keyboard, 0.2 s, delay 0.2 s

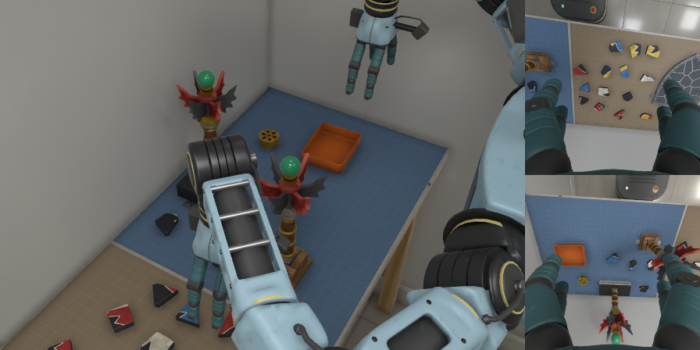R 212 664 998, 0 100 0, -46 0 -89, 112, tips 19 -66 131, 19 66 131, -19 66 131, -19 -66 131. L -51 702 529, 0 100 0, -41 0 -91, 112, tips 19 66 131, 19 -66 131, -19 -66 131, -19 66 131. Base. Camera 1107, 0 68 73, 100 0 0

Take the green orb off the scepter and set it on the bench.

R> a27 f15 s25 q6 x22 thumb 0 2 0 index 0 -2 0 middle 0 -2 0 ring 0 2 0 L> a11 f32 w27 i3 e8 j3 x21 thumb 0 -3 0 index 0 2 0 middle 0 2 0 ring 0 -2 0
